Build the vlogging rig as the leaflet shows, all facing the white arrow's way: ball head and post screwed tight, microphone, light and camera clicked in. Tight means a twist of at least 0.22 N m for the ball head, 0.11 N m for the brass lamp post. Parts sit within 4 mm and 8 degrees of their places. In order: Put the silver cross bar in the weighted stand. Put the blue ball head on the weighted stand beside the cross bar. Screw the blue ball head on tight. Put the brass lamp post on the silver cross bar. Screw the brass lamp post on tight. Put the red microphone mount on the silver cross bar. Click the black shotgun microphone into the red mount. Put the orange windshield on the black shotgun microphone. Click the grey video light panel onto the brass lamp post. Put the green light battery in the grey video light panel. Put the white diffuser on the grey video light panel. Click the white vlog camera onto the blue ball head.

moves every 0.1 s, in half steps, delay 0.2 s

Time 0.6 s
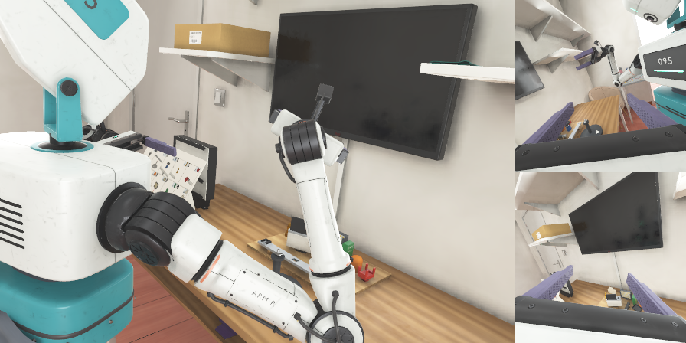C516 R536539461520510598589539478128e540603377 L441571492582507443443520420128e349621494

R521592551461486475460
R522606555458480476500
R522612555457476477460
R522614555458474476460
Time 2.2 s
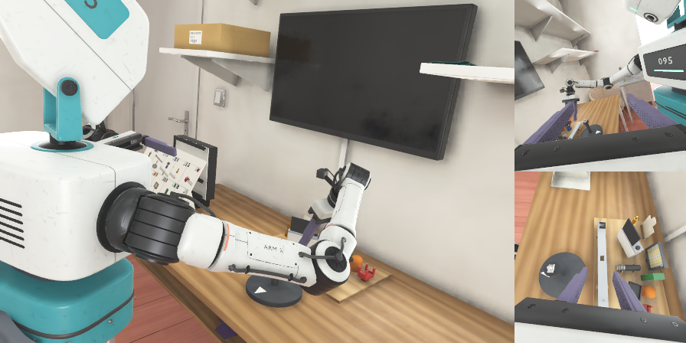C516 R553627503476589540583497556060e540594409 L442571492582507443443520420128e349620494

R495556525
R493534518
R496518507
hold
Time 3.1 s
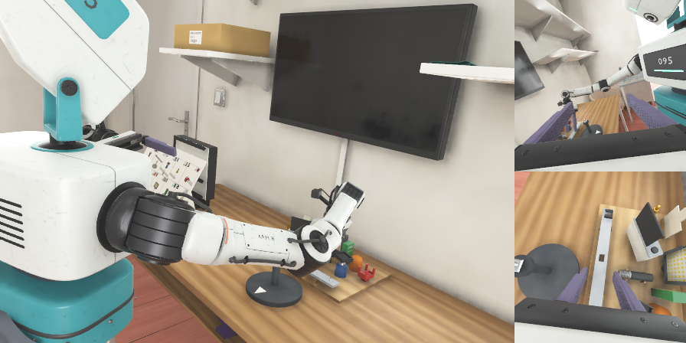C516 R553643510473591532576500565060e534593423 L441571492582507443443520420128e349620494

R487534513499500502500
R491530511
R494518508
hold
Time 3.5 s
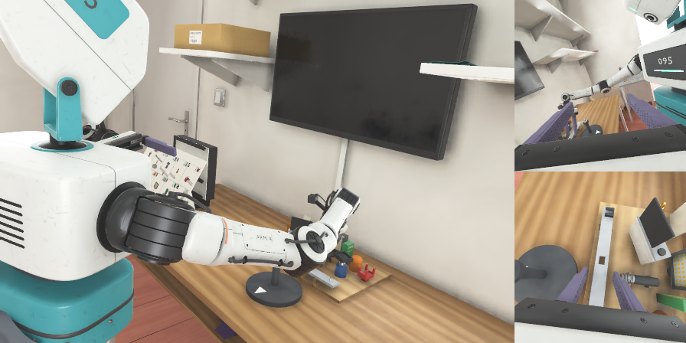C516 R551649512472591532576501565060e533594425 L442571492582507443443520420128e349620494

R500500500
R500500500500500500460
R500500500500500500460
R500500500500500500460
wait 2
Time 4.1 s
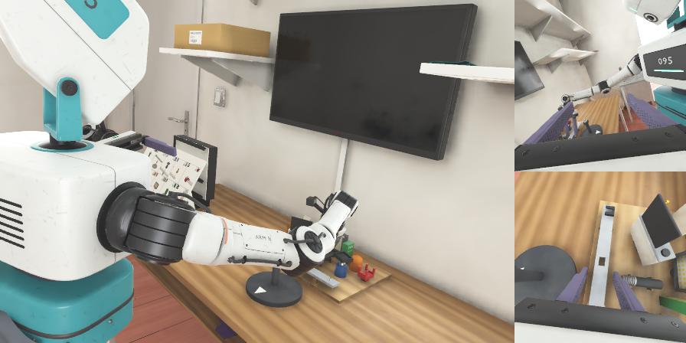C516 R550650513472591532576500565060e532594426 L442571492582507443443520420128e349620494

R500500500500500500460
R500500500500500500490
R500500500500500500490
R500500500500500500490
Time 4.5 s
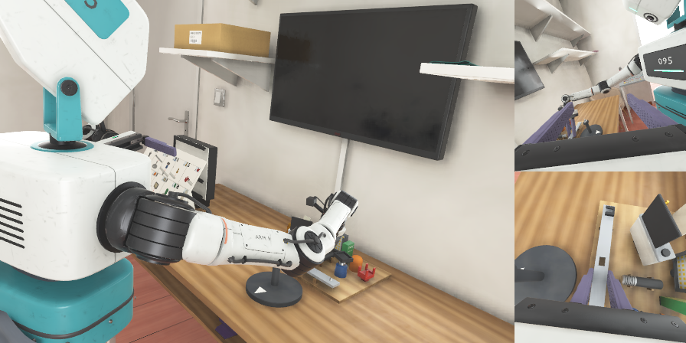C516 R550651513472591532576500565031e532594426 L441571492582507443443520420128e349620494

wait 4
R500478500
R500456497501500498500
R496442492503500497500
R492444481502502494500
R485444467505504488500e524518445
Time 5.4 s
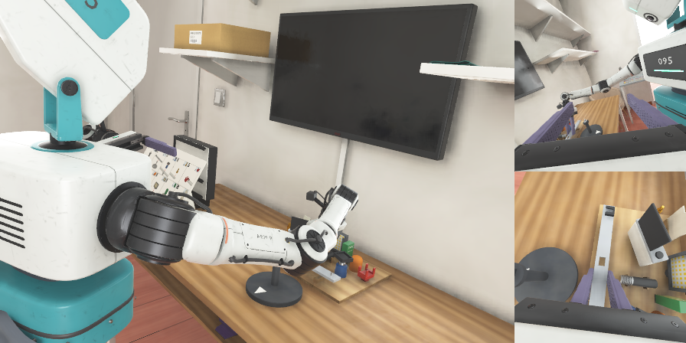C516 R550645512474591532576499565031e533593425 L442571492582507443443520420128e349620494

R478442454506504484500
R468436438504502485500
R459430424503500490500
R457436420502498501500
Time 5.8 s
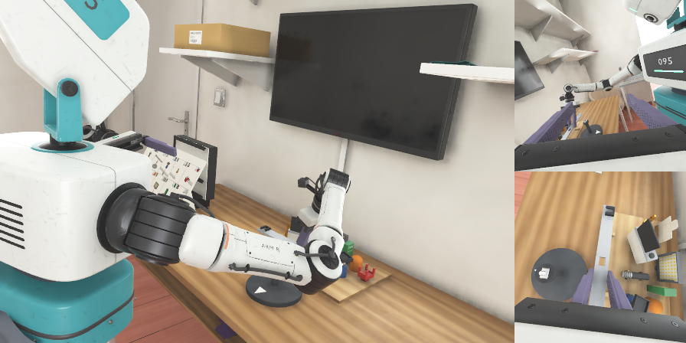C516 R546632504485592536578489562031e538596414 L442571492582507443443520420128e349621494

R456444425497496513500
R463458438495496519500
R468472453495496519500
R477490465494496516500e505494478
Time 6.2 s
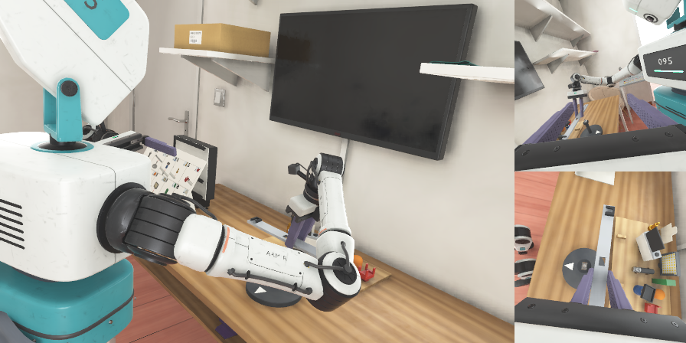C516 R537619488483592536577490563031e543595399 L442571492582507443443520420128e349621494

R483506476495498512500e506490477
R490518487
R497526495
R500518500
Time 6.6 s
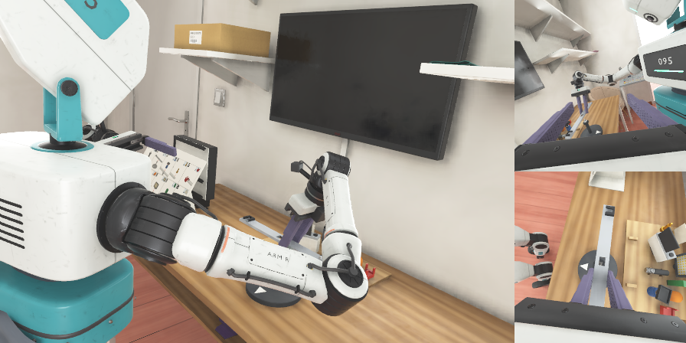C516 R533619481473591532577500564031e544593394 L442571492582507443443520420128e349620494

R500506500
R500500500
hold
R500498500502500501500
hold
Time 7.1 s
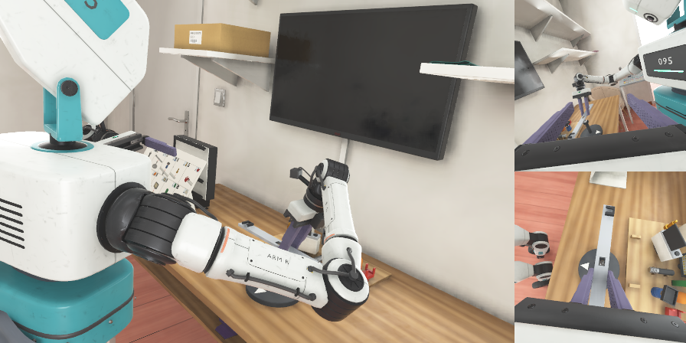C516 R532622481473591532576500564031e544594392 L442571492582507443443520420128e349621494

hold
hold
R500502500
R500506500
R500508500500502500500
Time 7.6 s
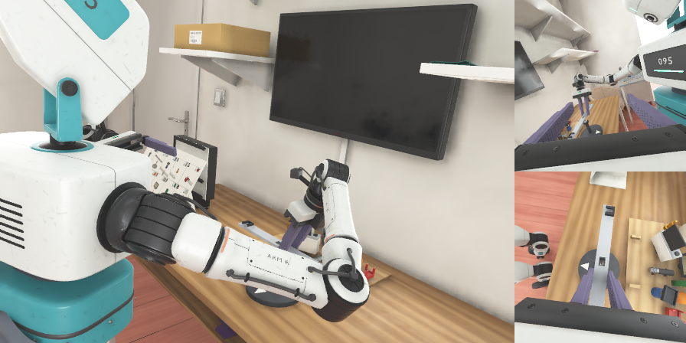C516 R532622481473591532576500564031e544594391 L442571492582507443443520420128e349621494

R500506500
R500506500
R501508498
R501508498
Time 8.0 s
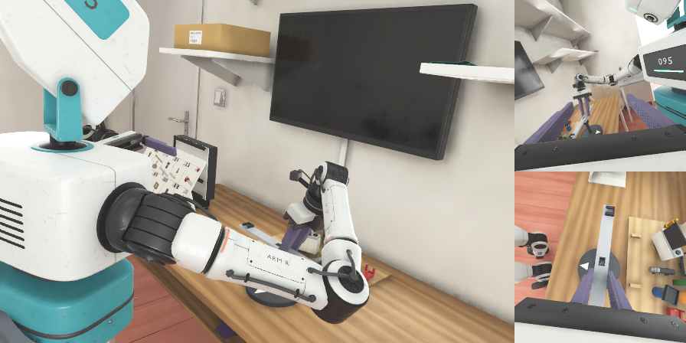C516 R533624481473591532577500564031e544594391 L442571492582507443443520420128e349621494

R500506500
R499506502
R500508500
R500508500
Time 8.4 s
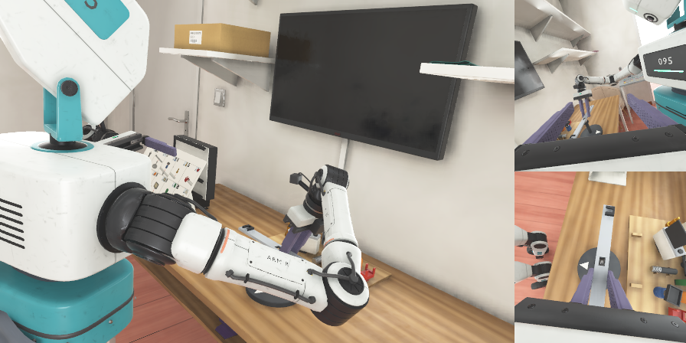C516 R533626481473591532577500564031e544595390 L442571492582507443443520420128e349621494

R500508500
R500508500
R500508500
R500508500
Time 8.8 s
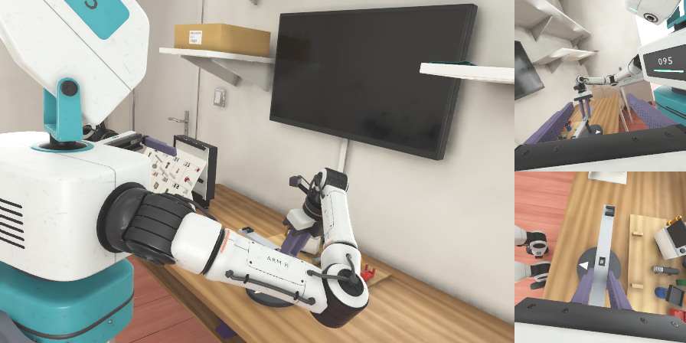C516 R533628481473591532577500564031e544595390 L442571492582507443443520420128e349621494

R500510500
hold
hold
hold
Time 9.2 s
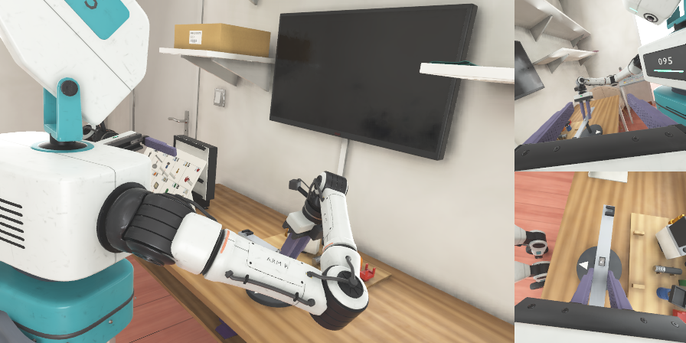C516 R533629481473591532577500564031e544596389 L442571492582507443443520420128e349621494

R500502500500500500520
hold
hold
hold
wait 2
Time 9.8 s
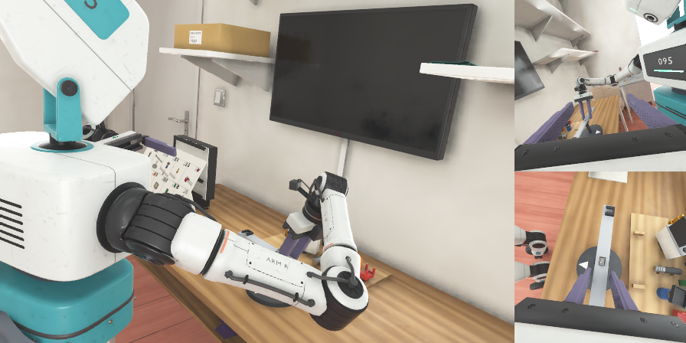C516 R533630481473591533577500564051e544596389 L441571492582507443443520420128e349621494

R501494498
R508474491
R513454485
R511450486
R508456491
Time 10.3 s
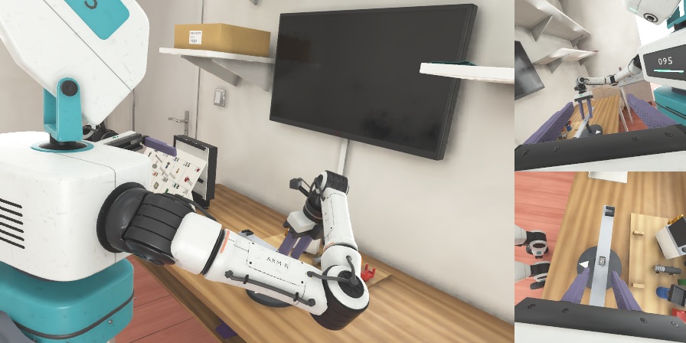C516 R533628480473591533577500564051e544595389 L442571492582507443443520420128e349621494

R503458497
R499464502
R499480502
hold
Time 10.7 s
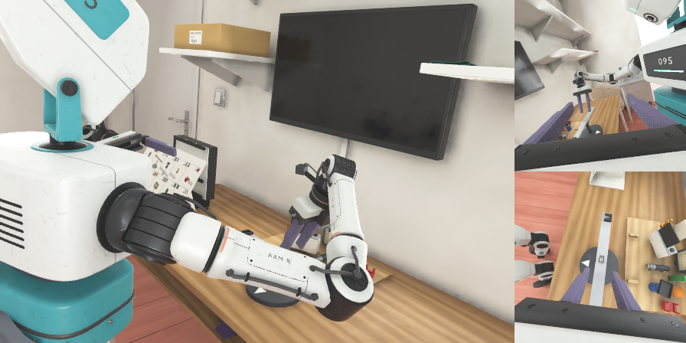C516 R535617478473591533577500564051e545591390 L442571492582507443443520420128e349621494

hold
hold
R499494502e499496504 L500494500e500494500
R500478500e499480504 L500478500e500478500
R500462500e500462503 L500462500e500462500
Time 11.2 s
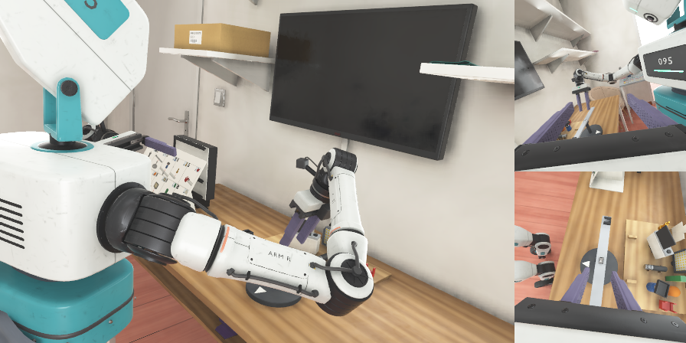C516 R535615478473591533577500564051e545590391 L441571492582507443443520420128e349621494

R500452500e500454503 L500452500e502454501
R500452500e500454503 L500452500e500454503
R500456500e502456501 L500456500e499458502
R500468500e500462497 L500468500e498464496
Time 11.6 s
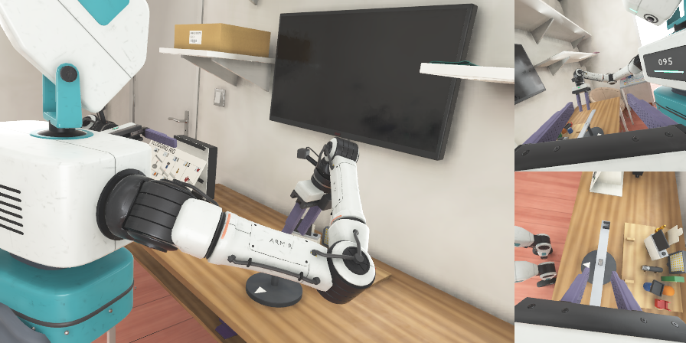C516 R535607478473591533577500564051e545584391 L442563492582507443443520420128e349613494

R500484500e500478497
L500498500
hold
hold
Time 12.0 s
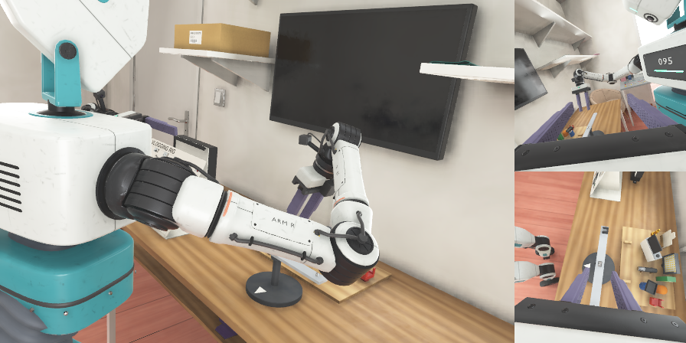C516 R535600478473591533577500564051e545576391 L441557492582507443443520420128e349606494

hold
hold
B506500507
R500500500 B516500521
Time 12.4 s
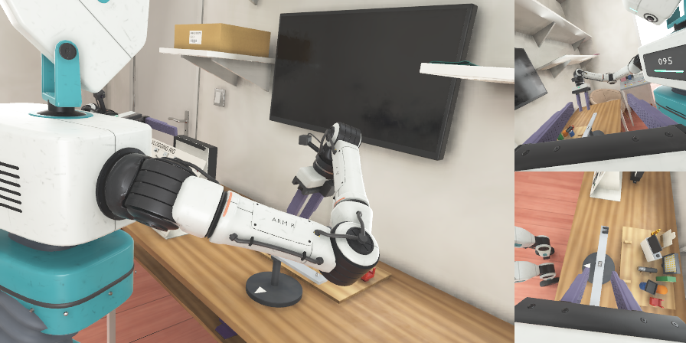C516 R535600478473591533577500564051e545576391 L441557492582507443443520420128e349606494

R499502504 B529501537
R499504507497500500500 B540502550
R499502504 L499502504 B548503560
B553503567
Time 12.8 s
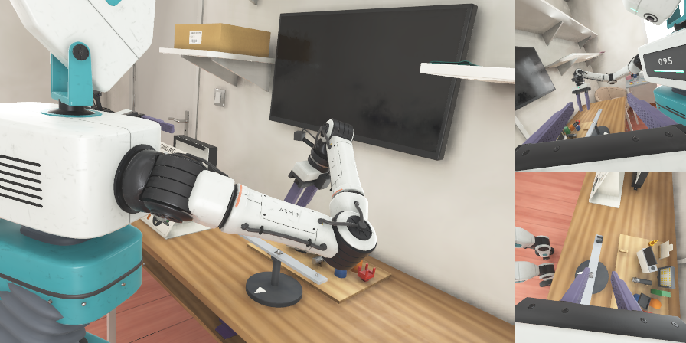C516 R532600495470590531572500570051e548576405 L438556502586507450450520416128e346606496

R499500501 L497500500 B554503570
B553503569
B549503563
B542503554
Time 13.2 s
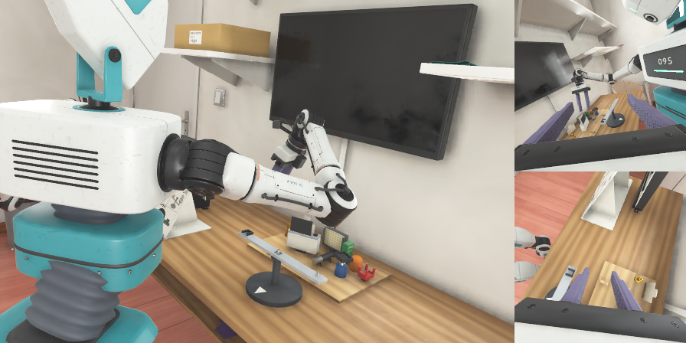C516 R518600540465591523556501583051e552576453 L424557527595507469468520407128e336606502

B533502542
L501498497 B521501528
R503498496 B509500512
R504498494 L505498496 B503500496
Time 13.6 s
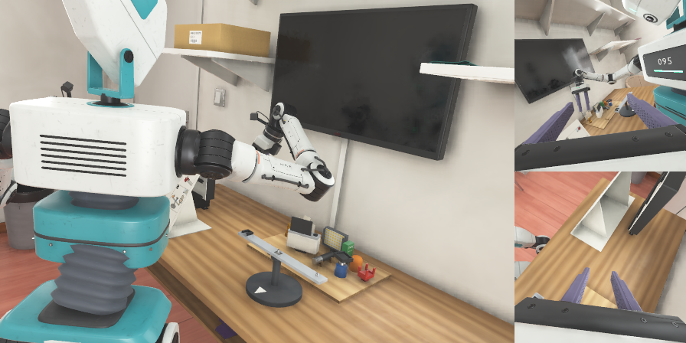C516 R501601570462591517543501590051e548576494 L410557544598507483482520404128e326606506

L503498497 B503500482
R503500501 B507500470
L502502504 B512499459
R503500501 B515499448
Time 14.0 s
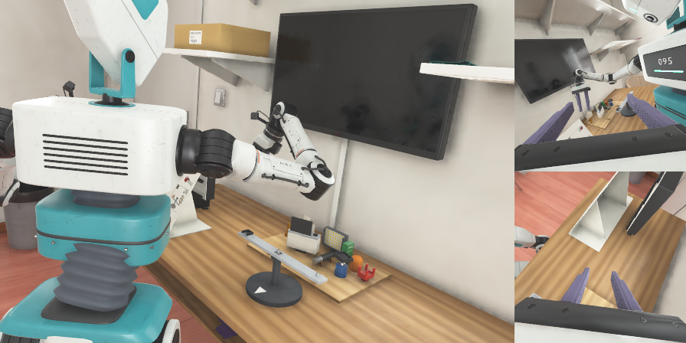C516 R504600570462591518545501589051e548576496 L413556545598507481480520404128e327606509

L503500501 B517499439
R501500497500502500500 B518499432
B520499427
R502500499 B520499425
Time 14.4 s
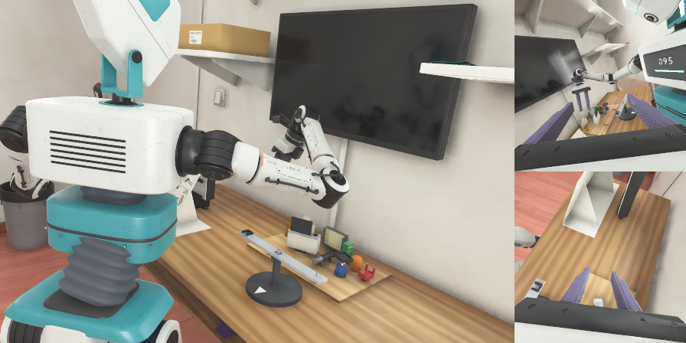C516 R524600561466591525559500580051e554576482 L430557552593507465464520409128e338606529

B520498425
L501500499 B519498427
B518499431
L500500500500500500500 B516499438
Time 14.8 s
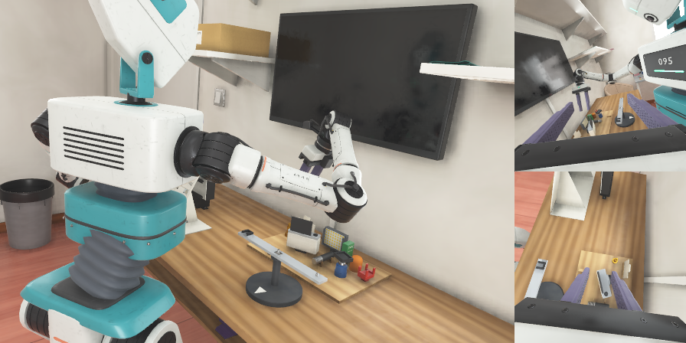C516 R548600544473591532577500564051e560576460 L455557557583507445444520419128e359606554

B514499447
R499500502 B512500457
B509500469
L496500503 B505500482
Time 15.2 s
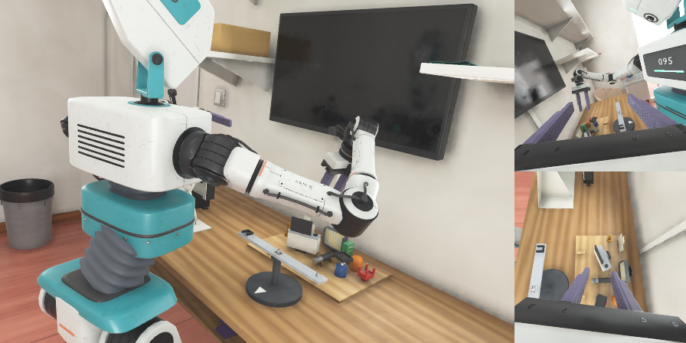C516 R564600526479591536587500550051e560576441 L475557556571507430431520431128e381606572

hold
R499500502500498500500
hold
R499500502
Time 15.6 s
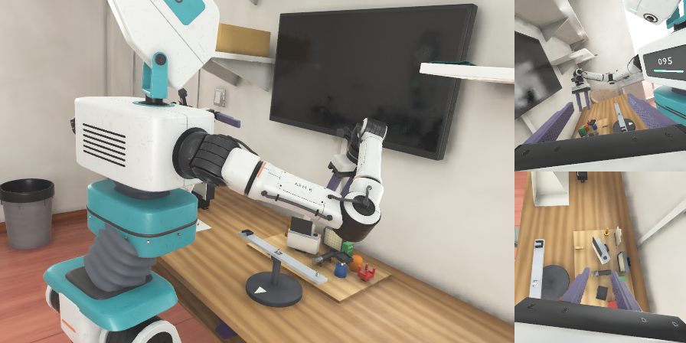C516 R568600522480591537589501546051e560576435 L479557555568507427428520434128e389606577

hold
hold
R503490499497504501500
R505482496496512500500e504482500
R508492493490528502500e505478491
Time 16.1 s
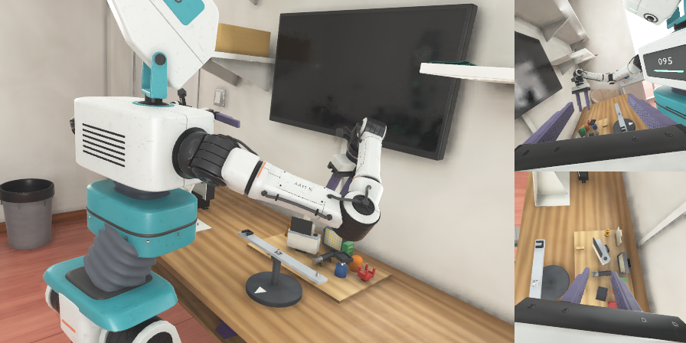C516 R567600522480591537589501546051e560576435 L479557555568507427428520434128e389606576

R514508490487542502519e503484490
R517524489483554502500
R518532487482562504500
R519536485482564504500
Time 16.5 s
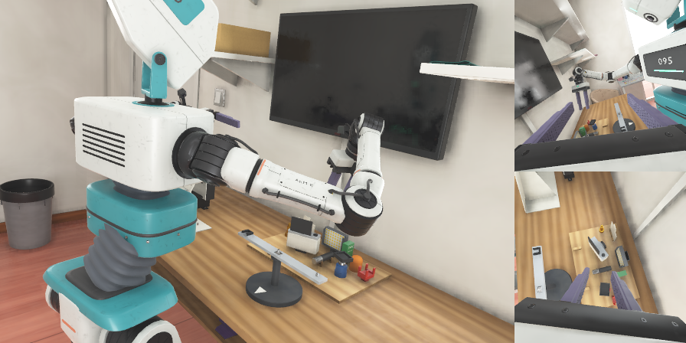C516 R569599521486593534596504528051e561573435 L479557555568507427428520434128e389606576

R519536485484566505500
R517538484483566507500
R517540484483566507500
R517542484483564507500
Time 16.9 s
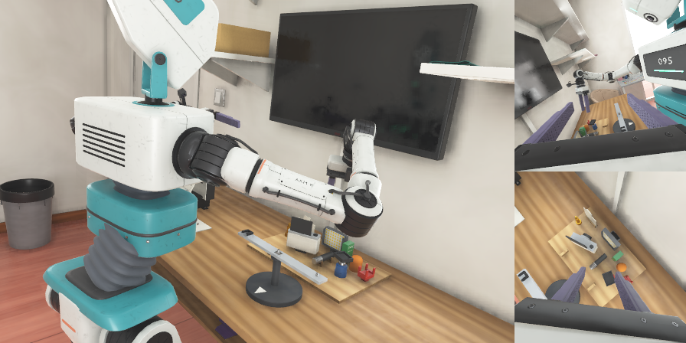C516 R573606518497597525598508480070e560573434 L479557555568507427428520434128e389606576

R515544485485564508500e500504509
R513546484483566507500e502498510
R515546485484564505500
R514552487485558503500
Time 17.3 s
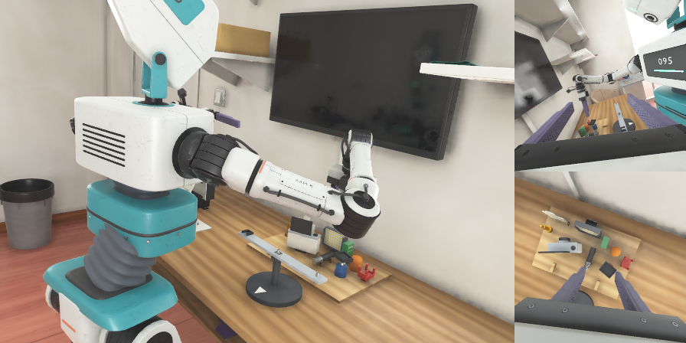C516 R577616514501599513576508435070e560575437 L479557555568507427428520434128e389606576

R509560487487548504500
R506556492492528503500
R502546496
R501526498
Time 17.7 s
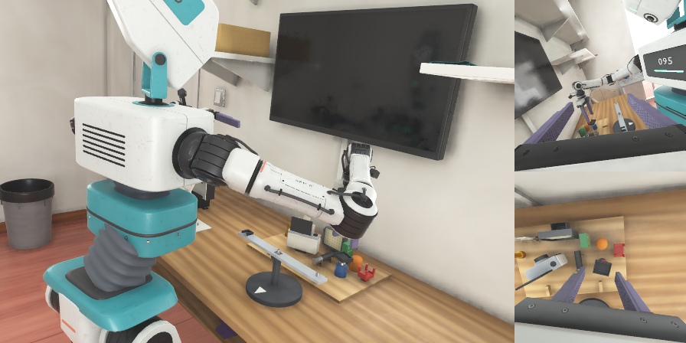C516 R580627511500600501541501409070e560577440 L479557555568507427428520434128e389606576

R500508500
hold
hold
hold
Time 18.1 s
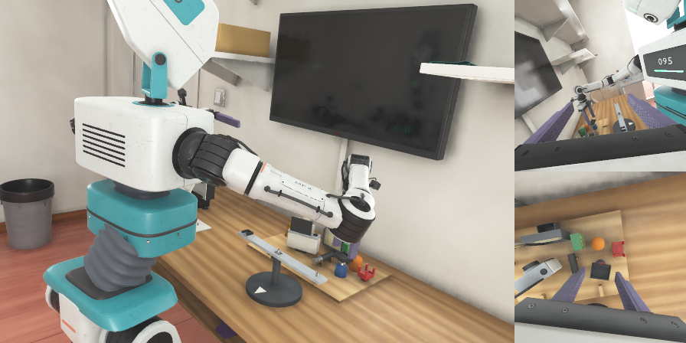C516 R580634511500600500537500407070e559579440 L479557555568507427428520434128e389606576

R502516501
R503530499
R501534498
R500530500
R500518500
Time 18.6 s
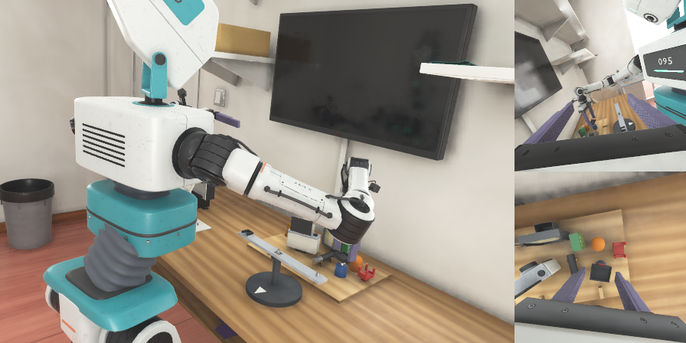C516 R580637511500600500537500407070e559580440 L479557555568507427428520434128e389606576

R500506500
hold
R500500500500500500460
R500500500500500500460
R500500500500500500460
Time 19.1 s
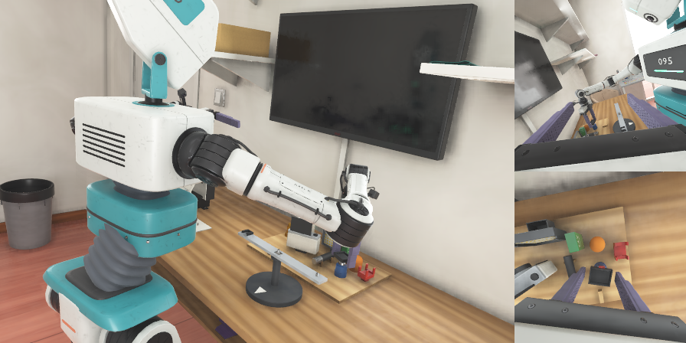C516 R580641511500600500537500407070e558582439 L479557555568507427428520434128e389606576

hold
R500500500500500500460
R500500500500500500490
R500500500500500500490
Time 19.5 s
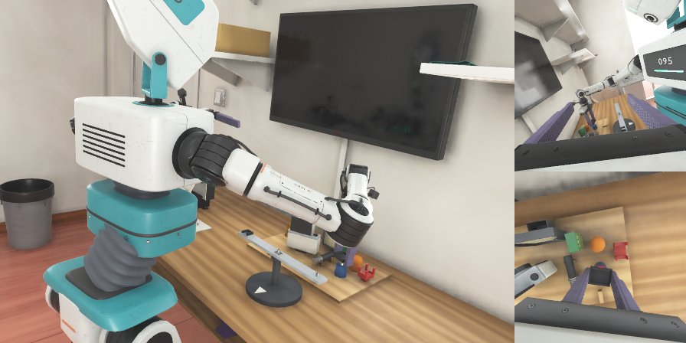C516 R580641511500600500537500407048e558582439 L479557555568507427428520434128e389606576

R500500500500500500490
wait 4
R498478499
R496460498501498498500
R491454495502486496500
R483462493503470495500
R480466492505454491500
